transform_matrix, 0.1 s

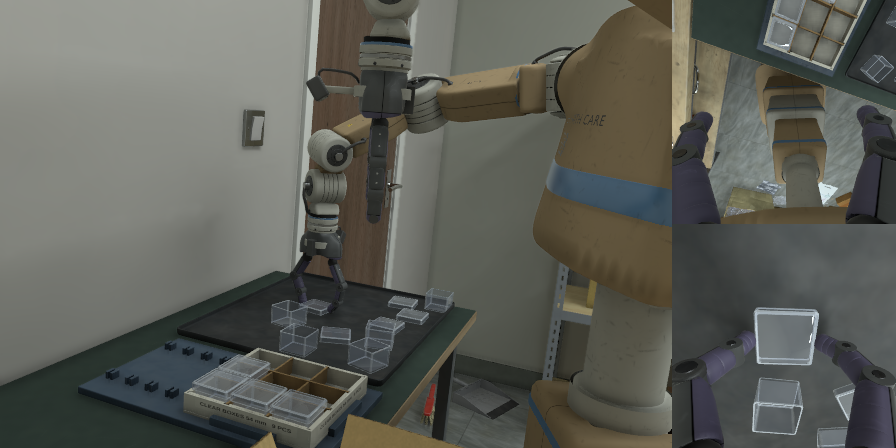R 427 -443 28, 0 0 -100, -87 50 0, 52, tips 0 -33 146, 0 35 146. L 345 38 314, 0 0 -100, 0 -100 0, 126, tips 0 75 146, 0 -74 147. Base. Camera 364 776 422, 3 -98 -19, -100 -4 8
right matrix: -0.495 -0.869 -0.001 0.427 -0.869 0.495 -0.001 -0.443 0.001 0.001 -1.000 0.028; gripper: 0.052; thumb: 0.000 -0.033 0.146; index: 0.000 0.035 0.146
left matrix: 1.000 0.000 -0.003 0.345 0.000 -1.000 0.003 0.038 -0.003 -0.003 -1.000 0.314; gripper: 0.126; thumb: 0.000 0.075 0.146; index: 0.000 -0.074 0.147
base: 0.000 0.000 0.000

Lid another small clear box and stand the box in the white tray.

right matrix: -0.499 -0.867 -0.002 0.430 -0.867 0.499 0.001 -0.438 0.000 0.002 -1.000 0.055; gripper: 0.037; thumb: 0.000 -0.029 0.145; index: 0.000 0.029 0.145
left matrix: 1.000 0.000 -0.001 0.344 0.000 -1.000 0.002 0.039 -0.001 -0.002 -1.000 0.314
